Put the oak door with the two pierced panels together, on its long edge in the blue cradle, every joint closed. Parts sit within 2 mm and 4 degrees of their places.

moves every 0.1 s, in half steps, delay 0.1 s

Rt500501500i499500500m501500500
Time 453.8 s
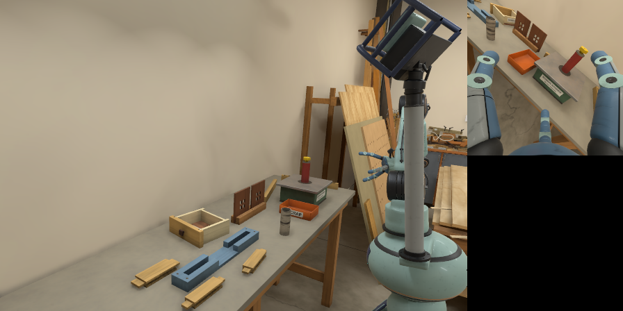C512 R670590631404524511513505599142t500418647i571541647m429541647e690508584

R492502520499504494500t500512500i490494500m510494500
R477508550495510482500
R462512578494512476500t500510499i491495499m509495499
R452514599494512476500t500507499i491495499m509495499
R452516611495512478500t500506500i490495500m510495500
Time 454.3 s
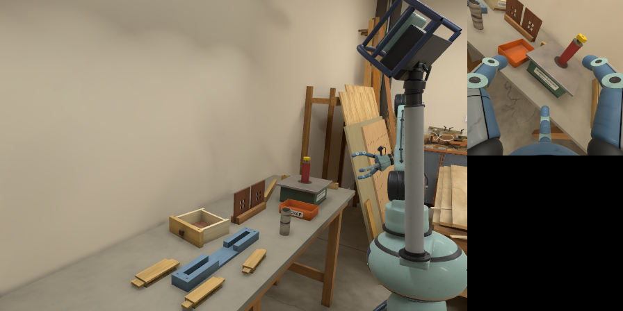C512 R664592644408537516520506598120t500432647i559534647m441534647e685507584

R450518612495512478500t500505500i490494500m510494500
R450518612496514479500t500506500i489494500m511494500
R450516612496514479500t500507500i490494500m510494500
R450516612496512479500t500508500i490494500m510494500
R450518612497512481500t500509500i490494500m510494500
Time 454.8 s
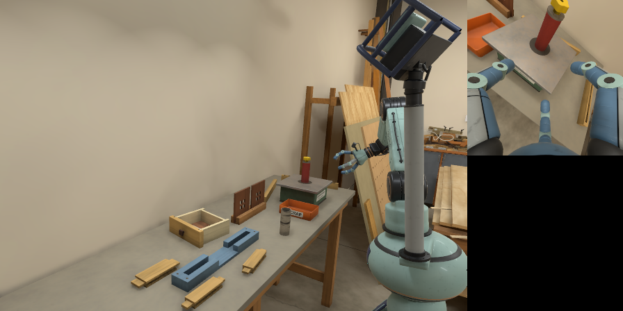C512 R650597675419555522530506595089t500442646i543525647m457525647e675512593

R450518612497514481500t500509500i490494500m510494500
R448518613496514479500t500509500i490494500m510494500
R449518610496514479500t500512500i496497500m504497500
R452516604498514479500t500512500i496498500m504498500
R459514591497514477500i499500500m501500500
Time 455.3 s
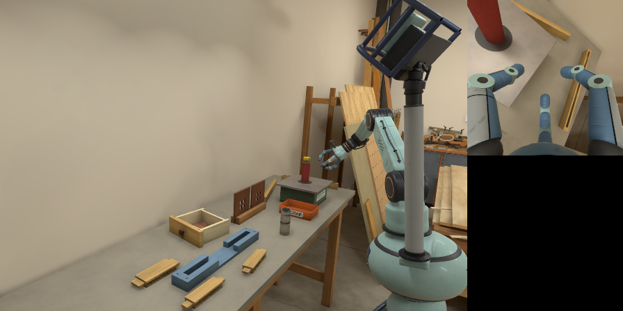C512 R636602704433570527541504591060t500458647i531518647m469518647e667525606

R466512574495514478500t500507498i487493496m513493496
R478508550498510483500t500504500i499499500m501499500
R490504521t500509498i490494497m510494497
R498500505t500501501i505503502m495503502
hold
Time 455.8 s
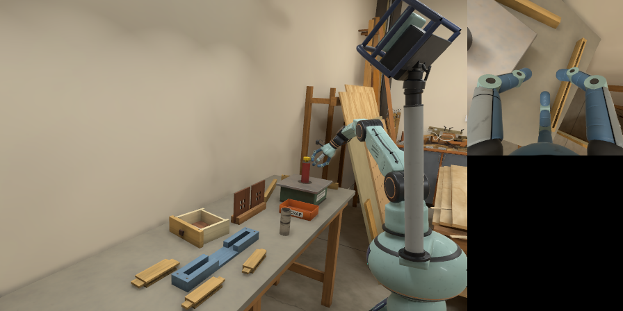C512 R630605718446579529548500588039t500470645i523513645m477513645e661539614

hold
B501498500
Rt500499500 B503494501
B505487502
B507480503
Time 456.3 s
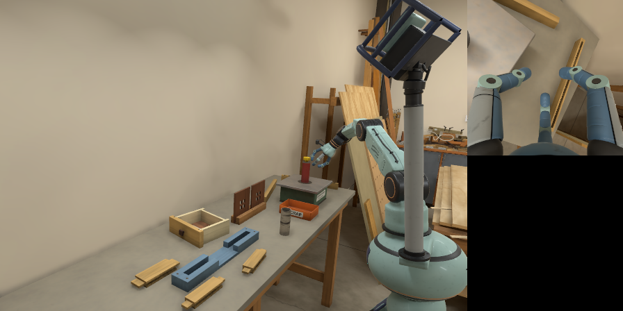C512 R630604719446579530548499588050t500467646i529517647m471517647e661539615

B509475503
B511471504
R500500500 B513468505
B513466505
B513466505
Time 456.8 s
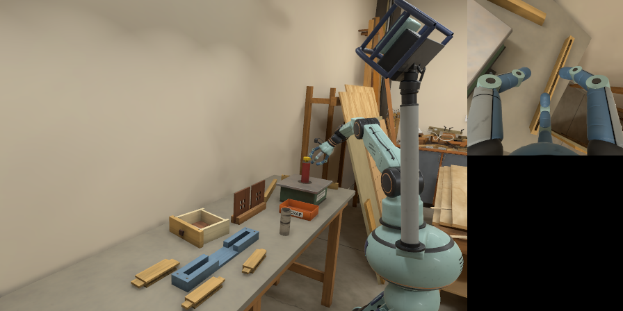C512 R632604735445579529547499589051t500467646i529517647m471517647e664539629

B513467505
B512468504
B511471504
B510476504
B508481503
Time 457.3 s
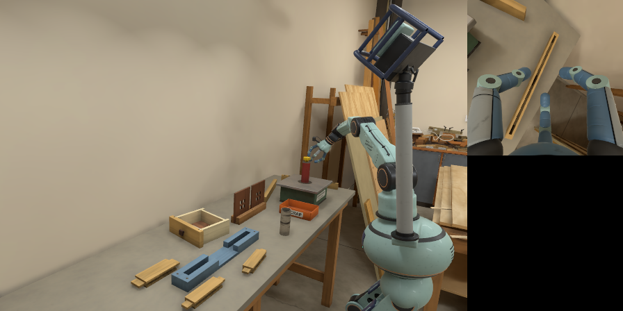C512 R633605753445579528545500589051t500467646i529517647m471517647e667538648

B505487502
B502493501
hold
hold
hold
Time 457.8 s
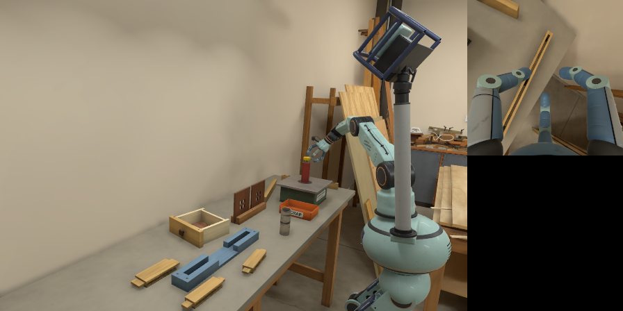C512 R634605757445579528544500590051t500467646i529517647m471517647e668539654

hold
hold
hold
hold
R504530503
R508560507
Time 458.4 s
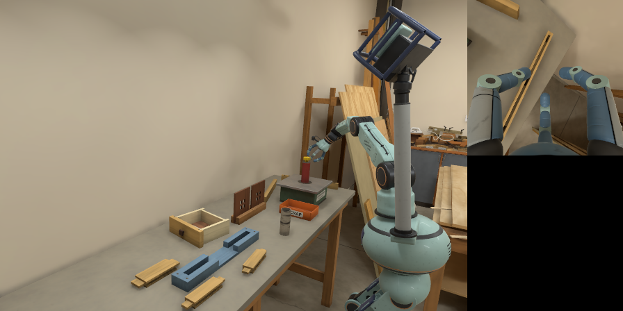C512 R634605757445579528545500590051t500467646i529517647m471517647e668539654

R508572507
R504566503
R502552499
R500536500
R500516500
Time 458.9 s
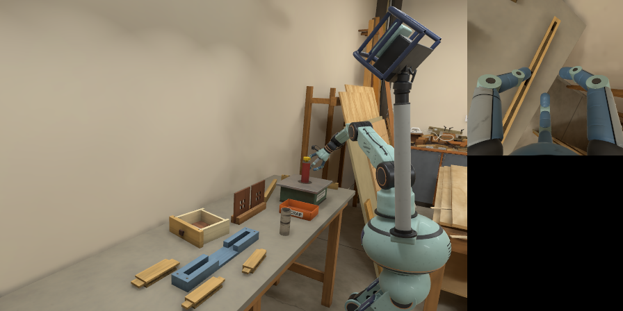C512 R635621758445579528544500590051t500467646i529517647m471517647e669546658

R500506500
hold
R500500500
Rt500488500i491495500m509495500
Ri492495502m508495502
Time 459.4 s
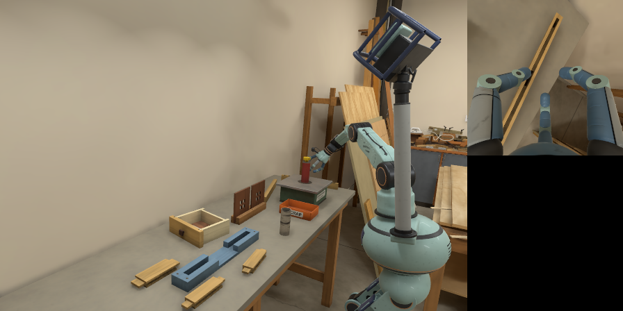C512 R635623758445579528545500590051t500466646i529517647m471517647e669547658

Ri492495502m508495502
Ri490494500m510494500
Ri488493498m512493498
Ri491495498m509495498
hold
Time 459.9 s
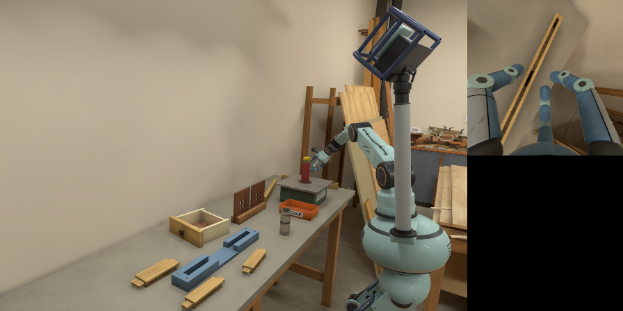C512 R635623758445579528545500590034t500455646i513508648m487508648e669547658

hold
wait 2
R500534500500502500500
R501566497498504501500
R499578498
R500572500
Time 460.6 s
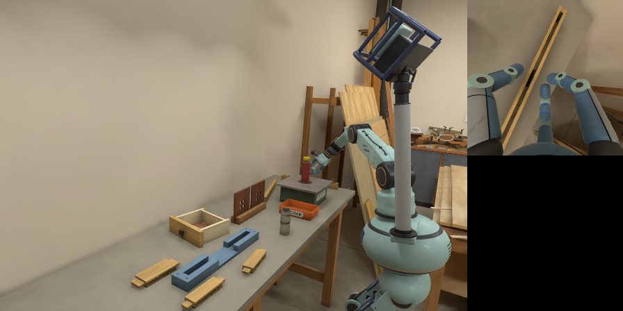C512 R635630758445579528546500589030t500455646i510506647m490506647e669550659

R500556500
R500536500
R500518500
hold
hold
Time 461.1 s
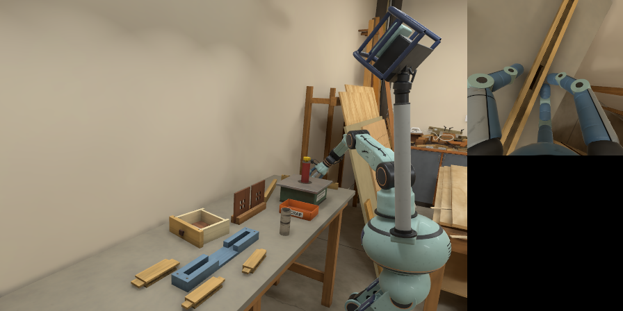C512 R635643758445579528546501589030t500455646i510506647m490506647e669557661

Rt500505500i495497500m505497500
hold
Rt500505500i495497500m505497500
Rt500505500i496498499m504498499
Rt500505500
Rt500505500
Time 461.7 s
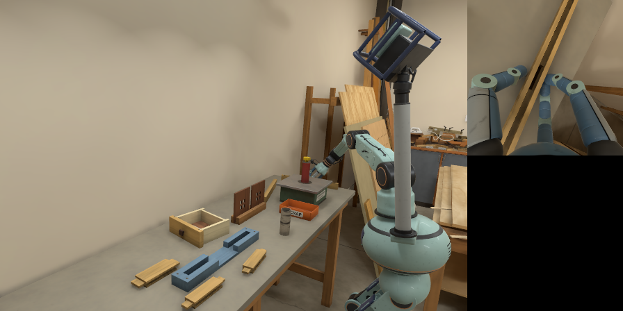C512 R635643758445579528546500589020t500461647i507503648m493503648e669557661

Rt500505500i497499499m503499499
Rt500501500
R500500500t500507498i488494493m512494493
Rt500518493i475487481m524487481
Rt500528487i466482467m534482467
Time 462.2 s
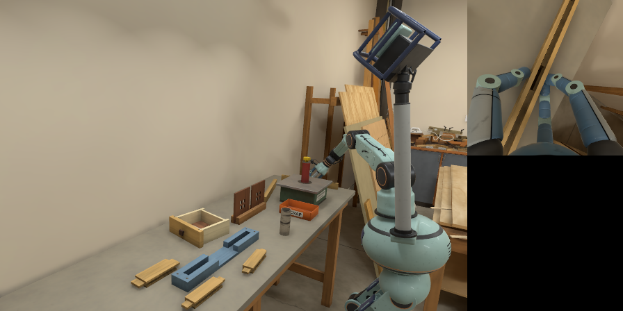C512 R635643758445579528546500589015t500466646i506502647m494502647e669557661

Rt500529487i465482465m535482465
Ri465482465m536482465
hold
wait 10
R500494500
R500466500
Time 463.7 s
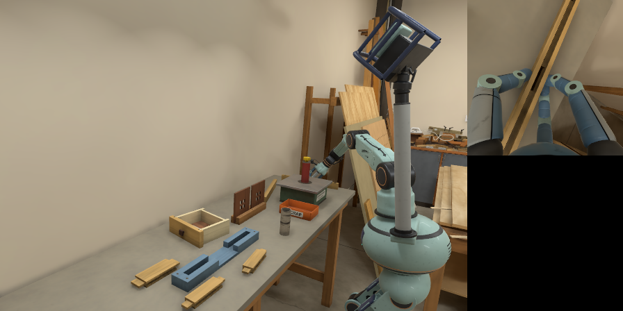C512 R635643758445579528546500589011t500469645i505501646m495501646e669557661

R500440500
R501452497
R501482497
hold
hold
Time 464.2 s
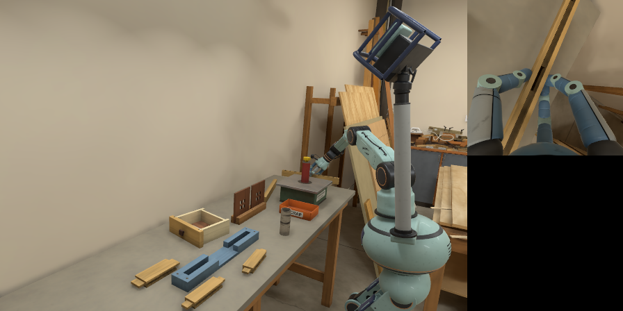C512 R635635758445579528546500589011t500469645i505501646m495501646e669552660

R496476497500498500500
R488450495500494500500
R466428486500490500500
R441416474500486500500
R426408462500482500500
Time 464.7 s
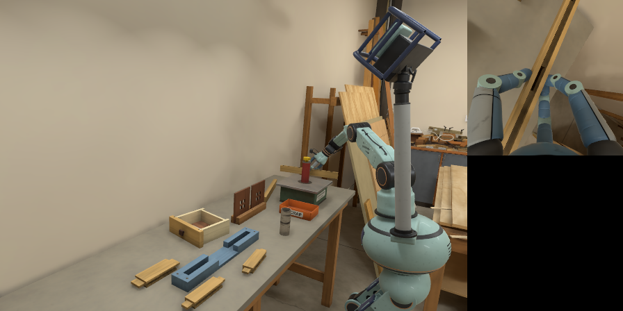C512 R630623756444579525541500591011t500469645i505501646m495501646e667547658

R421412453500482500500
R417418444498482501500
R414424439498482501500
R416430433498484501500
R415434427500484500500
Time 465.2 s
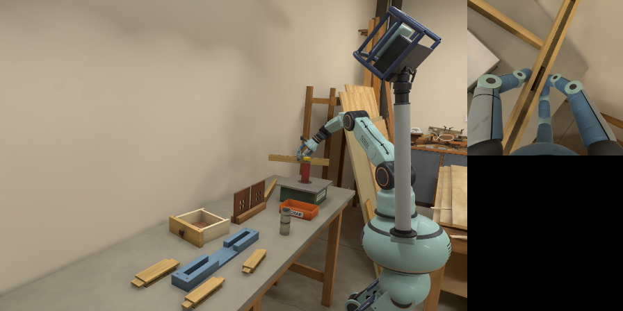C512 R607601741440579516526500597011t500469645i505501646m495501646e658531648

R415440423500482500500
R416446420498482501500
R416450417498484501500
R416452413500484500500
R417456410500484500500
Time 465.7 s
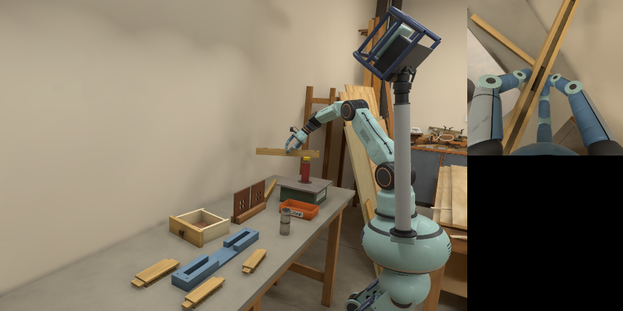C512 R584585718438578507511500599011t500469645i505501646m495501646e649517635

R419460409498484501500
R419464405498484501500
R421468404498484501500
R422472401500484500500
R423476400500484500500
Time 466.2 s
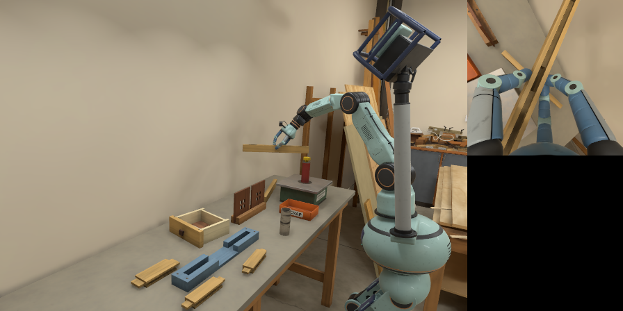C512 R562576692438578498496500600011t500469645i505501646m495501646e643508620

R427478398498484501500
R426482396498484501500
R428486396498484501500
R429490393500484500500
R430494392500484500500
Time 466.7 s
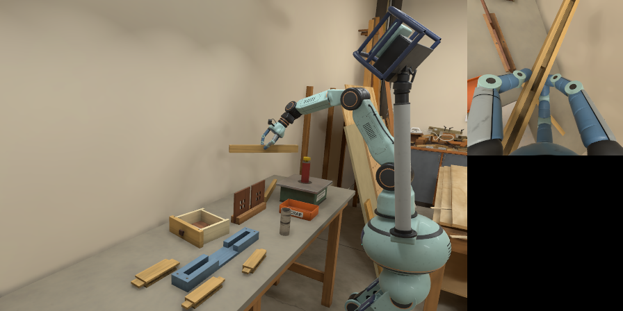C512 R542571663439579489481500598011t500469645i505501646m495501646e638503608

R434496390498484501500
R436500389498484501500
R436502389498484501500
R438506390500484500500
R439510387500484500500
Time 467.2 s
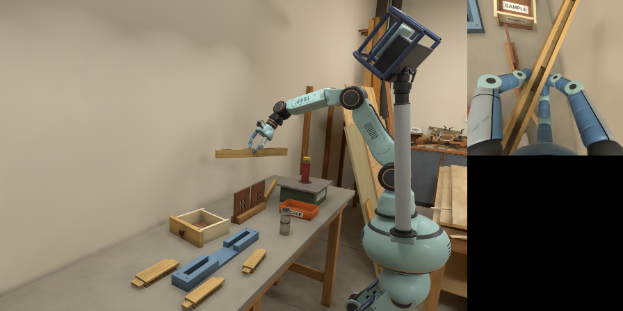C512 R524571632442579480467500594011t500469645i505501646m495501646e633502599

R440514385498484501500
R443518385498484501500
R445522386498484501500
R447524385500484500500
R452528385500484500500
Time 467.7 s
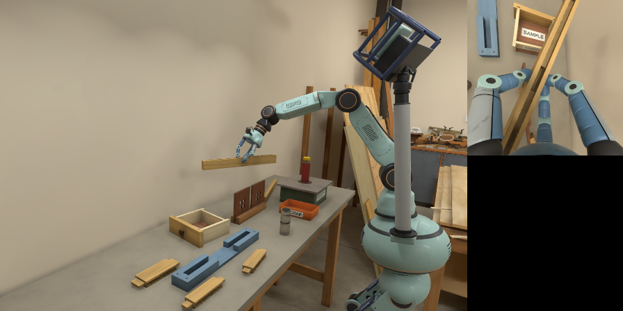C512 R508576600446579471453500588011t500469645i505501646m495501646e624505592

R454532386498484501500
R457536387499484503500
R459540386499484503500
R461544385498484501500
R464550388498484501500
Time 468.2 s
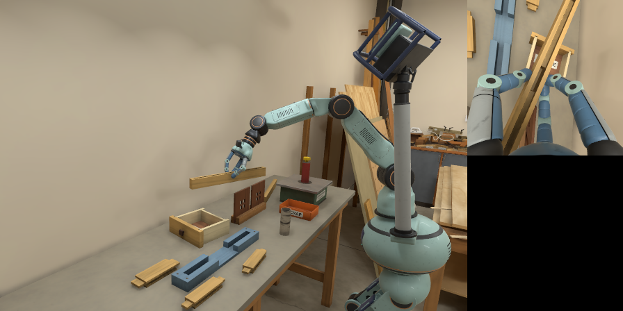C512 R497586568450579464441499580011t500469645i505501646m495501646e613511583

R469556388498482501500
R474560389500482500500
R478564392500484500500
R482570397498484501500
R489578400498482501500
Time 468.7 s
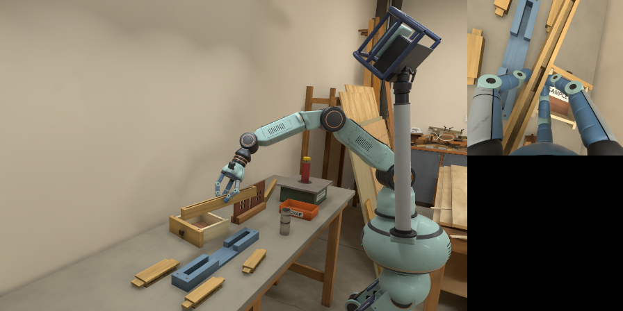C512 R490603537457579456429500570011t500469645i505501646m495501646e600524572

R494586406498480501500
R499586424498482501500
R503580444499484503500
R503562471501490502500
R503544492500496500500
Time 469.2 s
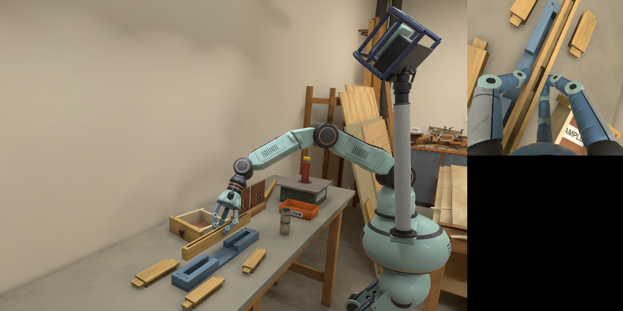C512 R489625515464579450418499558011t500469645i505501646m495501646e591539563

R501522502
hold
hold
hold
R504514500
R506526499500502500500
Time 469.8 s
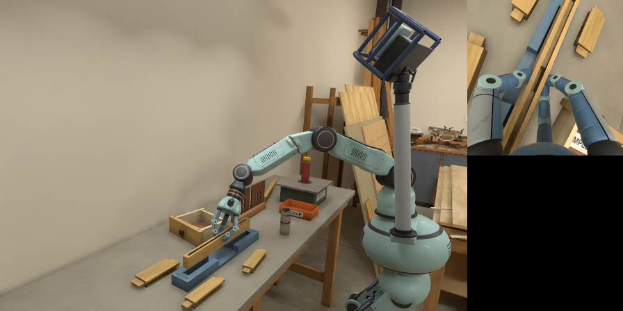C512 R490629515464579450418499557011t500469645i505501646m495501646e589543562

R504520500
hold
hold
hold
R500500500
R500502500
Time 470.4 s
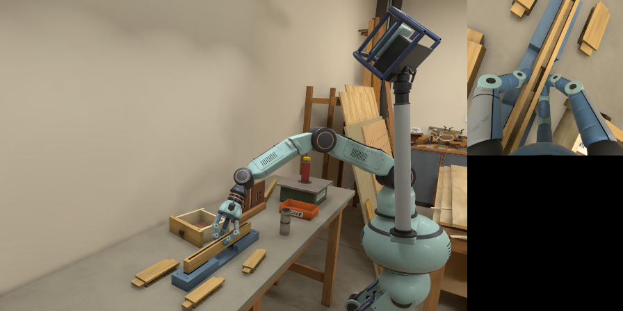C512 R490633515464579450418499558011t500469645i505501646m495501646e589544562

R502504499499500498500
R501506502
R501508502
R500508500
R500508500
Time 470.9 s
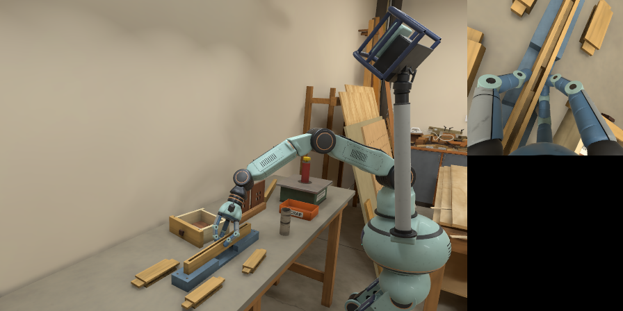C512 R490635515465579450418500558011t500469645i505501646m495501646e588545562

R500508500
R500510500
R500510500
R501510502
R501510502
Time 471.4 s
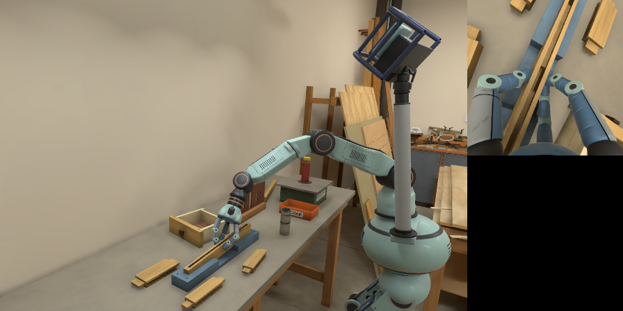C512 R490638515465579450418500558011t500469645i505501646m495501646e588546562

R501510502
R500510500
R500508500
R500508500
R500508500
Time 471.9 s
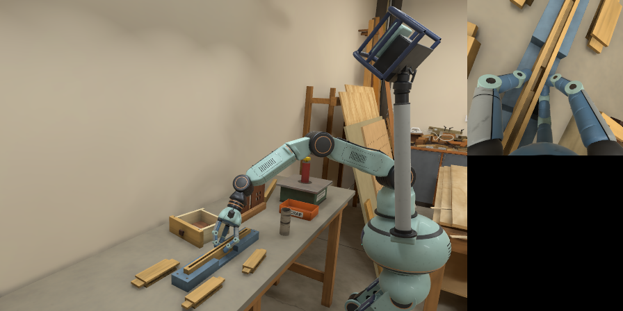C512 R490640515465579450418500558011t500469645i505501646m495501646e587548562

hold
R500500500
hold
hold
hold
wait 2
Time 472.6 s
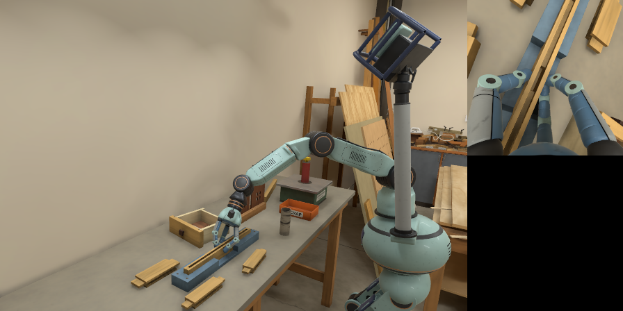C512 R490640515465579450418500558011t500469645i505501646m495501646e587548562

Rt500520492i470485473m530484473
Rt500477501i503504499m497504499
Rt500473502i505505501m495505501
Rt500473501i505505501
Rt500477498i503503501m497503501
R500500500t500490499
Rt500498500
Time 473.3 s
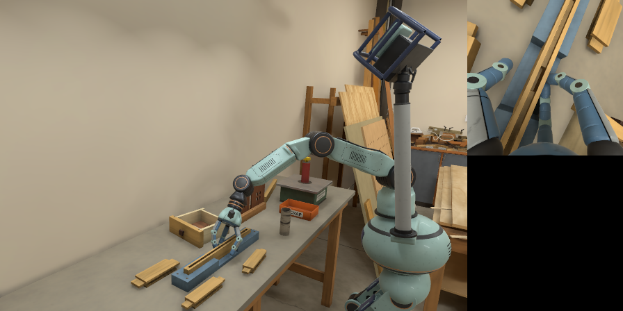C512 R491641515465579450418500558042t500435646i510505647m490505647e587548562

hold
hold
R493478504
R489454513
R495430534
